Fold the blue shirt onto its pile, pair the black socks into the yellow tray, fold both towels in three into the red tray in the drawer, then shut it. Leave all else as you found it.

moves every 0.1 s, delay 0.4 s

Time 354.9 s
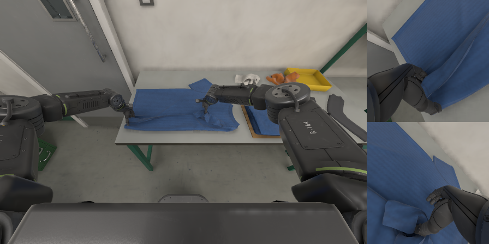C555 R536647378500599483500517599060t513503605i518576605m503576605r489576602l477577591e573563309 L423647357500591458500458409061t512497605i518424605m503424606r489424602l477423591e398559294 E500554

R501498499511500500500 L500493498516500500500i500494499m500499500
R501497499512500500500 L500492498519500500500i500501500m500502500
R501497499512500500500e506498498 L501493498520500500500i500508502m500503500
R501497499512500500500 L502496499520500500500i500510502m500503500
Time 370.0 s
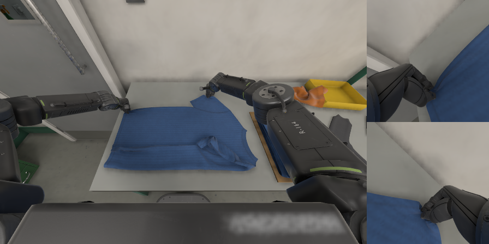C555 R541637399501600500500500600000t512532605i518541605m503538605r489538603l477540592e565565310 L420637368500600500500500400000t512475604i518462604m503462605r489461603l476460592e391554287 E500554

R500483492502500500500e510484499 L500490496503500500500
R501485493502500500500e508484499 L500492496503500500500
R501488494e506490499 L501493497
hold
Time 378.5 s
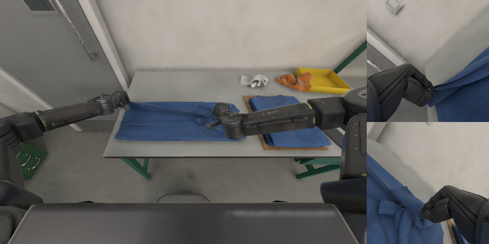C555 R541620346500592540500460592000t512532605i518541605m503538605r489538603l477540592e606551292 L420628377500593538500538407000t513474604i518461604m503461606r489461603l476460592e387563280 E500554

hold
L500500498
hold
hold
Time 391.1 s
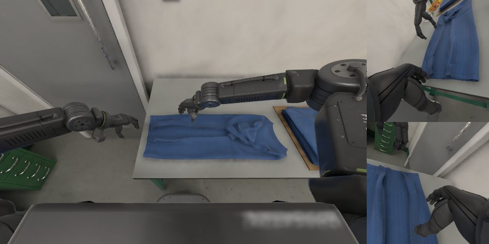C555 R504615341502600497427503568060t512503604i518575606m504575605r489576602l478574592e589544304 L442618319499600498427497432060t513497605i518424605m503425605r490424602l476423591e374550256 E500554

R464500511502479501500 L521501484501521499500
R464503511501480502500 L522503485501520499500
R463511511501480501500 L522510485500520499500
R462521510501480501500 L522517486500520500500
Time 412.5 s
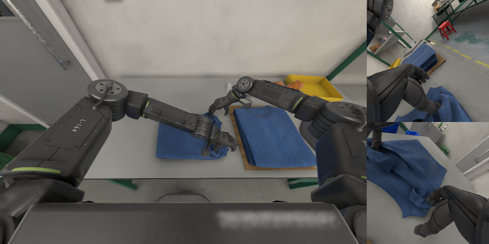C555 R550630353508600500400508500061t512502604i518575605m504576605r490576602l477576591e602565293 L548630303515599500401515500060t513497605i518424605m503424606r489424602l477424591e448562311 E500554

R500474499501507505500 L499476499500492504500e504485502
R500468499501508505500 L500469499500492504500
R499465499500508505500 L500466499500492504500
R499467499500507504500 L500467499500494503500
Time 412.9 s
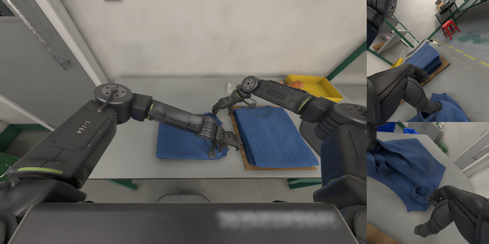C555 R554628353508600500400508504061t512502604i518575605m504576605r490576602l477576591e604565291 L551628303515599500401515495060t513497605i518424605m503424606r489424602l477424591e451565311 E500554

R499473499500505503500 L499473499500495503500
R499482499 L499483499
L499491499
hold
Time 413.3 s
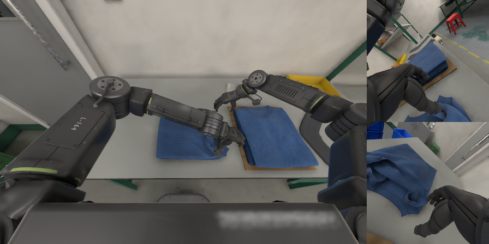C555 R554618353502600500401502514061t512502604i518575605m504576605r490576602l477576591e608562288 L551619304511599501402511486060t513497605i518424605m503424606r489424602l477424591e452560312 E500554

hold
hold
hold
hold
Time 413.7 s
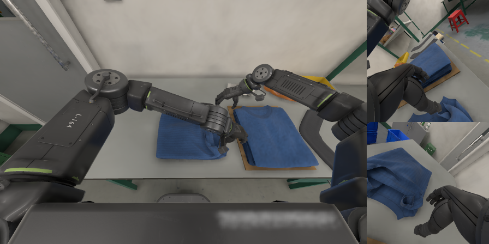C555 R554613353500600500401500517061t512502604i518575605m504576605r490576602l477576591e610559287 L551613304508600502402509483060t513497605i518424605m503424606r489424602l477424591e452555312 E500554

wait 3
B499499502
B497493510
B495484523
R501499498 B492475536
B489467548
B486460558
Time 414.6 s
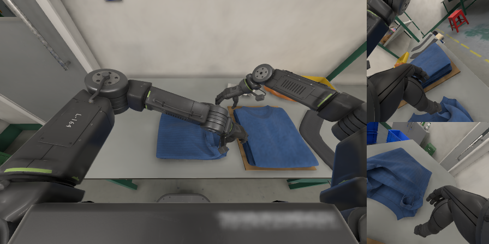C555 R554613353500600500401500517061t512502604i518575605m504576605r490576602l477576591e610559286 L551613304509600502402509483060t513497605i518424605m503424606r489424602l477424591e452555312 E500554

B485454567
B485450572
B484448575
B484448576
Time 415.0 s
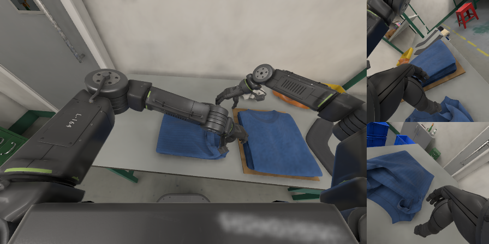C555 R554613353500600500401500517061t512502604i518575605m504576605r490576602l477576591e610559285 L551613304509600502402509483060t513497605i518424605m503424606r489424602l477424591e453555314 E500554

B485449574
B486452569
B486458562
B488464553
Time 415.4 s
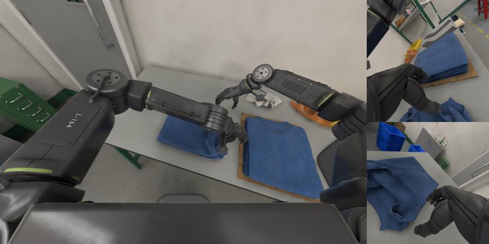C555 R554613353500600500401500517061t512502604i518575605m504576605r490576602l477576591e610559287 L551613304509600502402509483060t513497605i518424605m503424606r489424602l477424591e452555312 E500554

B491472541
B493480529
B496490516
hold
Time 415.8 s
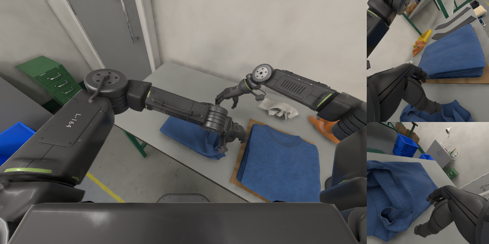C555 R553613353500600500401500517061t512502604i518575605m504576605r490576602l477576591e608559285 L551613304508600502402508483060t513497605i518424605m503424606r489424602l477424591e451555314 E500554

hold
hold
hold
hold
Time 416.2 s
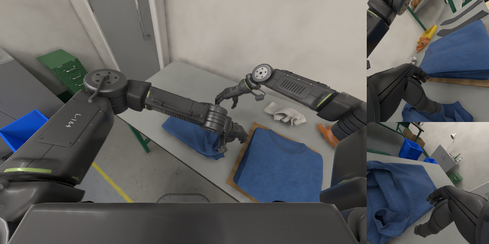C555 R553613353500600500401500517061t512502604i518575605m504576605r490576602l477576591e609559287 L550613304508600502402509483060t513497605i518424605m503424606r489424602l477424591e451555313 E500554

R499498499500501500500t500502500i500499500m500499500r500496500l500498500 L496499500500496500500t500497500i500504500m500504500r500503500l500502500
R497498500t501510500i500494500m500498499 L490498503500492500500
R494497502500503500500t500503500i500497500m500498500r500499500 L484497506499486500500t500499500i500501500m500500499l500502500
R493496503500503500500t500506500i500496500m500498500r500499500 L480496509499482501500t500492500i500504500m500502499
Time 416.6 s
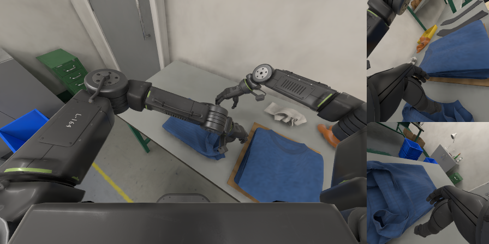C555 R554613353500600500401500517061t512502604i518575605m504576605r490576602l477576591e610559286 L551613304509600502402509483060t513497605i518424605m503424606r489424602l477424591e452555312 E500554

R493496503500504500500t500499500i500500501m500497500l500499500 L478496510499479501500t500499500i500501500m500501500
R492496504501504500500t500499500i500500501 L477496510499478501500t500496500i500503500m500502500
R491496504501505500500i500501500 L477497510499478501500t500502499i500499500
R490496505500505500500l499505498 L476497510499478502500l500501500e489501499
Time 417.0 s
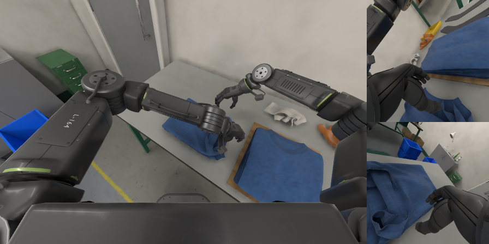C555 R553612354500600500402500519052t513508604i518572605m504574605r490573602l477571593e610559287 L548612305508600502404508472055t513495605i518427605m503427605r489427602l478429593e450556312 E500554

R490497505500504500500 L476497511499478502500t500502500i500499500l499497499e491500499
R490497506500504500500 L476498511499478502500e491500499
R489498506500504500500 L476498511499478501500e491500499
R488498506500505500500 L476498511499478501500e491500499
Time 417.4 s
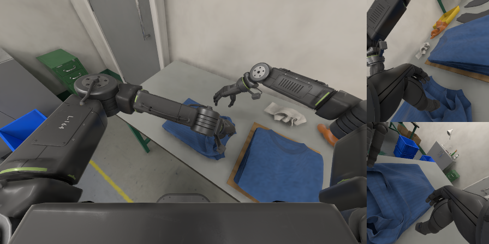C555 R550611355500600500403500524051t513507604i518572606m504572605r490573602l478568593e609559288 L541611309506600502414507449050t513492604i518429605m503429605r489427602l478429593e445558312 E500554

R488499507500505500500l500499500 L476498511499478501500e492493500
R488498507501504500500l499503499 L476499511499478502500l500501500e495484501
R488498507501504500500 L476499512499478502500l499497499e497480501
R487498507501504500500 L476499512499478502500e498477501
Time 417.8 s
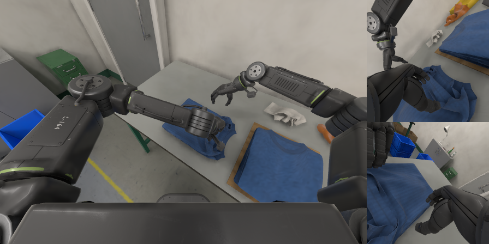C555 R547611358500600500404500528052t513507604i518572605m504572605r490573602l478570593e607559290 L533611313504600502430504429052t513493605i518428605m503429605r489427602l478430593e441558312 E500554

R487499508500505500500 L476499512499478502500e499477500
R486499508500505500500 L475499511499478502500e499475500
R486499508500504500500 L475499511499478501500e500477499
R485498508500504500500 L475499512499478501500e499477499
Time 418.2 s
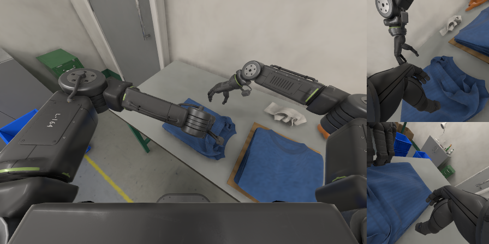C555 R543610360500600500406500533052t513507604i518572605m504572605r490573602l478570593e605558292 L525611317502600501451502413052t513493605i518428605m503429605r489427602l478431593e439554312 E500554

R484500509500504500500 L475500512499478501500e501479498
R483500510501504500500 L474500513500477501500e500480498
R482501511501504500500 L473500513500477501500e501480497
R481501511501504500500 L472501513500478501500e499481497
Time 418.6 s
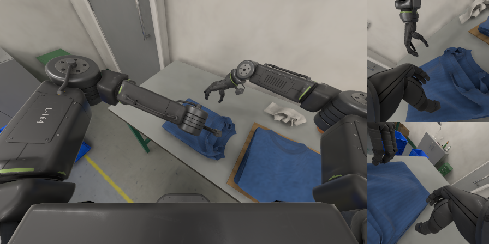C555 R539611364500600500408500538052t513507604i518572605m504572605r490573602l478570593e602558295 L517611321501600500474500403052t513493605i518428605m503429605r489427602l477430593e438547312 E500554

R480502512500504500500 L472502513500478501500e500481497
R478503513500504500500 L472503513500478500500e502481496
R477504514500504500500 L472504513501478500500e503482496
R477504514501504499500 L472504513501478500500e503483496
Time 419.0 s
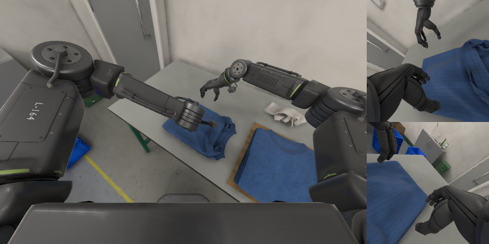C555 R534611367500600500409500542052t513507604i518572605m504572605r490573602l478570593e597558298 L508611326500600499501499400052t513493605i518428605m503429605r489427602l477430593e438539311 E500554

R477505514501504499500 L473505513500478501500e504486497
R477506513501504500500 L473506513500477501500e505488498
R478508513500505500500 L475507513500477500500e507490498
R478508513500505500500 L476508513500478500500e508493499
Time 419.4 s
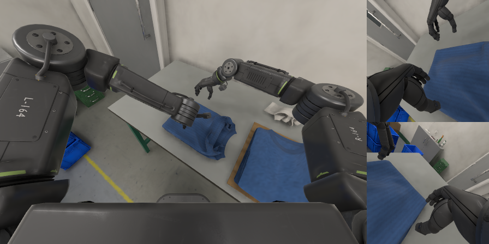C555 R528612372500600499411500546052t513507604i518572605m504572605r490573602l478570593e591558302 L500612330500600499523499403052t513493605i518428605m503429605r489427602l477430593e438533310 E500554

R479509512500504500500 L478509512500478500500e507498500
R480511511501504500500 L479511511500478501500e509501501
R482518509501504500500 L481518510500478501500e513506503
R484524508501504500500 L484524510501478500500e514514505
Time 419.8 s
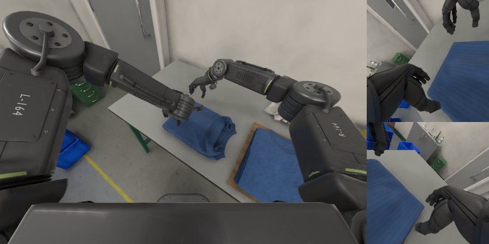C555 R520614377500600500414500550052t513507604i518572605m504572605r490573602l478570593e582559306 L491614335500600499548499412052t513493605i518428605m503429605r489427602l477430593e440528309 E500554

R487528505501504500500 L488528508501481500500
R490527503 L491527505501485500500
R493518501 L494518502
L497509500500496500500
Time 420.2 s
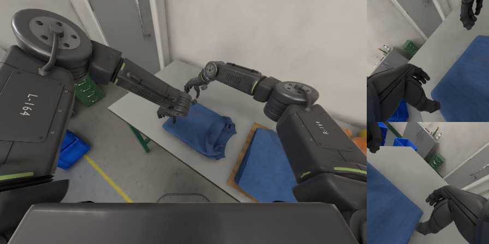C555 R513619381500600500417500555052t513507604i518572605m504572605r490573602l478570593e574562309 L484619340500600499571499430052t513493605i518428605m503429605r489427602l477430593e443528309 E500554

R499502498500501500500
R500500498
hold
hold
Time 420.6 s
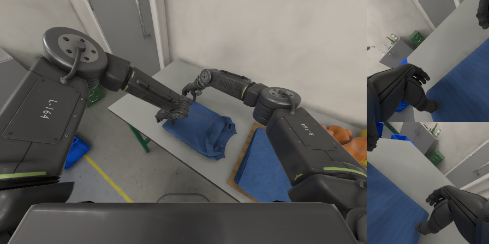C555 R510628383500600500418500557052t513507604i518572605m504572605r490573602l478570593e568567309 L481628342500600500581500442052t513493605i518428605m503429605r489427602l477430593e446534310 E500554

hold
R499502498 L499502499
R499505498 L499506499
R499511498 L499512499
R499515498 L499516498
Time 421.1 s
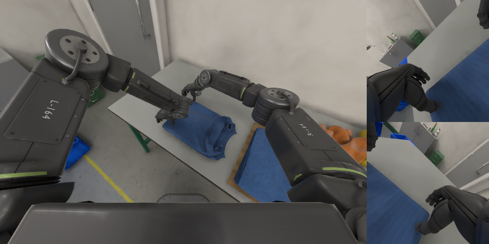C555 R510628383500600500419500558052t513507604i518572605m504572605r490573602l478570593e567567309 L481628342500600500582500442052t513493605i518428605m503429605r489427602l477430593e446535311 E500554

R499517498 L498518498
R498518498 L498518498
R498515498 L498515499
R498512498 L498512499
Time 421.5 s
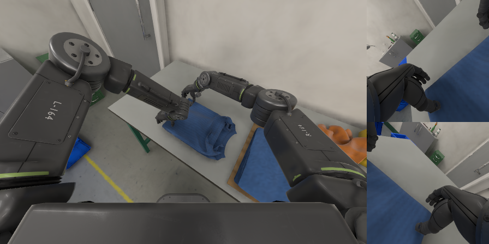C555 R509631383500600500419500558052t513507604i518572605m504572605r490573602l478570593e566568309 L480631342500600499582500442052t513493605i518428605m503429605r489427602l477430593e446536311 E500554

R499507498
L499505499
Lt500499500
hold
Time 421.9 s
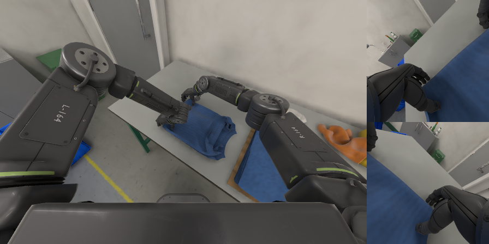C555 R509636383500600500419500558052t512507604i518572605m504572605r490573602l478570593e564572308 L480636342500600500582500442052t512494605i518428605m503429605r489427602l477430593e447541312 E500554

Rt503501500
Rt503501501 Lt500498500
Rt503502501l499505499 Li500501500l499495499
Rt502506501i500495500m500495501r500495500l499501499 Lt500494500i500505500m500505500r500505500l499499499
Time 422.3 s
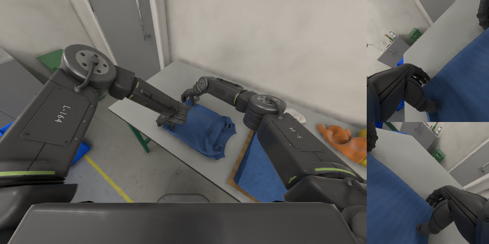C555 R509637383500600500419501558053t511506604i518572605m504572605r490573602l478570593e562573309 L480637342501600499582499442053t513494604i518428605m503429605r489427602l477430593e446542313 E500554

Rt502505500m500495500l500500499 Ll500500499
Ri500495500m500495500r500495500l500498499 Li500505500m500505500r500505500l500502499
Ri500495500m500495500r500495500l500501499 Lt500494500i500505500m500505500r500505500l500499499
Rt502505500i500495500m500495500r500495500l499502498 Lt500494500i500505500m500505500r500505500l499498498
Rt501506500i500495500m500495500r500495500l499505498 Li500505500m500505500r500505500l499495498
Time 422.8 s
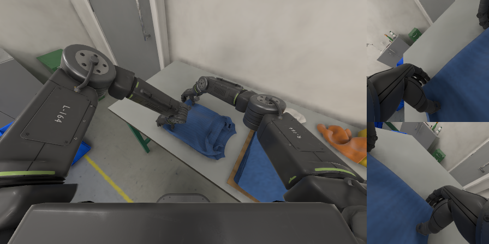C555 R509637383501600500419501558051t511507604i518571605m504571605r490572602l477572593e562573309 L480637342501600499582498442051t512494604i518430605m503429605r489428602l477428593e446542313 E500554

Ri500495500m500495500r500495500l499507498 Lt500493500i500505500m500505500r500505500l499493498
Ri500495500m500495500r500494500 Li500505500m500505500r500505500
Rt502501500i500495500m500495500r500494500l500503500 Lt500498500i500505500m500505500r500506500
Ri500495500m500495500r500494500 Li500505500m500505500r500505500
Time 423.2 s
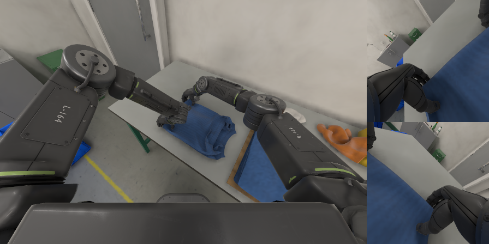C555 R509637383501600499419501558043t511508604i518564605m504563605r490564603l477569593e562573309 L480637342501600499582498442043t512493604i518437605m503437605r489436602l477431593e446542313 E500554

Ri500495500m500495500r500494500 Li500505500m500505500r500506500
Ri500494500m500495500r500494500 Li500505500m500505500r500506500
Ri500494500m500495500r500494500 Li500506500m500505500r500506500
Ri500494500m500495500r500494499 Li500506500m500505500r500506500
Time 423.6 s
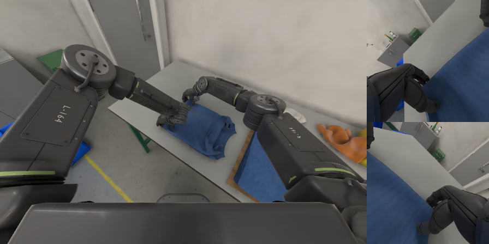C555 R509637383501600499419501558037t511508604i518558605m504557605r490557603l477576591e562573309 L480637342501600499582499442037t512493604i518442605m503443605r489442602l476424591e446542313 E500554

Ri500494500m500495500r500494499 Li500506500m500505500r500506500
Ri500494500m500495500r500494500 Li500507500m500505500r500506500
Ri500493500m500495500 Lt500497501i500507500m500505500r500506500
Ri500493499m500494500r500495500 Li500508499m500505500r500506500
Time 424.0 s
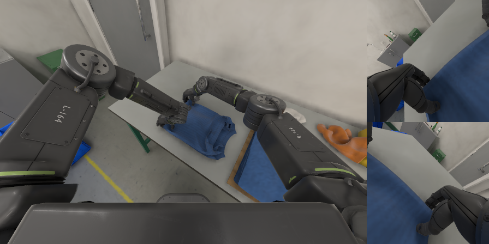C555 R509637383501600499419501558032t511507604i518552606m504552605r490550603l477575592e562573309 L480637342501600499582499442032t512494604i518448606m503449605r489449602l476424591e446542313 E500554

Ri500492498m500494500r500494499 Li500508498m500506500r500506499
Ri500493498m500494499r500494499 Li500507498m500506500r500505499
Rt502506500i499498499m500497499 Lm500506499
Rt502520499i498492497m500496498r500498500 Lt501481498i499509496m500504497l501502501
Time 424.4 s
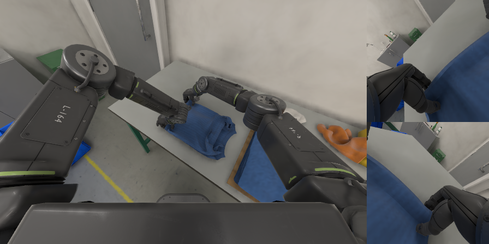C555 R509637383501600500419501558027t511506604i518546606m504546606r490544603l477575592e562573309 L480637342501600499582499442027t512494604i518454607m503454606r489456603l476424591e446542313 E500554

Rt504533494i498486494m500493496l500499500 Lt502467494i498515493m501506495
Rt505541489i498483491m501491495 Lt504458488i497519489m501509494l501503501
Rt505538488i498485492m501492496l500498500 Li497516491l500501500
Rt504535488m502493497 Lt503468489m500508497
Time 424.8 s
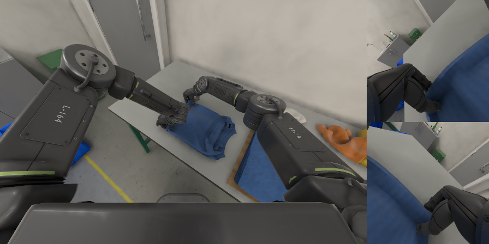C555 R509637383501600499419501558022t511506604i518541605m504541605r490539602l477575592e562573309 L480637342501600499582499442023t512495604i518459605m503459606r489461602l476424591e446542313 E500554

R498504500t504535488l500498500
Rt505537487l500498500 Lt504467488
Rm502493496 Lt504467487
Rt505537486l500498500 Lt504466487m500506497
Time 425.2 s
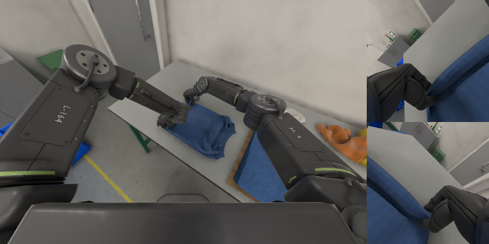C554 R509637383501600499419501558007t512516604i517535603m503537604r490538602l477573592e562573310 L480637342501600499582499442004t513481603i517465603m504465602r489462602l477427592e446542313 E500554

hold
Rl500498500
Lt504466486
Rl500498500
hold
Rl500498500
hold
Rl500498500
hold
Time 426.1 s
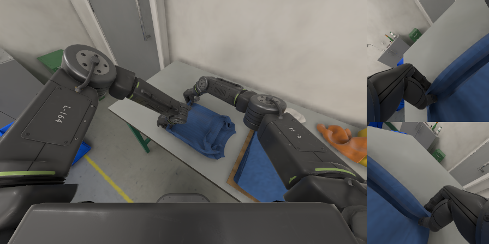C554 R509637384501600500419501558006t512518604i518536603m503537605r490538602l477567592e562573310 L480637342501600499582499442003t513481604i517464603m504465603r489462602l476428593e446542313 E500554

Rl500498500
hold
Rl500498500
hold
Rl500498500
hold
Rl500498500
hold
Rl501498500
hold
Rl500498500
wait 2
R499498499l500498500 L498499500e505497500
R499491499 L499492499
R501481498 L501481498
R503470496t504536486l500498500 L503471497
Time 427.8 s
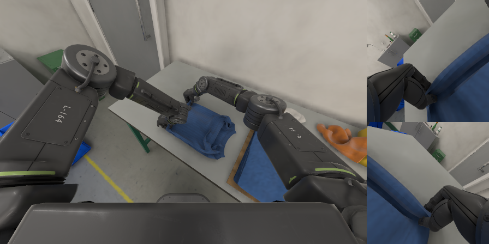C554 R509637384501600500419501558006t512518604i518536603m503537605r490538602l477560592e562573310 L480637342501600499582499442003t513480604i517464603m504465603r489462602l476427592e446542313 E500554

R505463494e520478502 L504464495
R506461493t504536485l500498500e518476502 L505462494
R506462494l501498500 L506462494e501472493
R506463495l501498500 L506463495e507468491
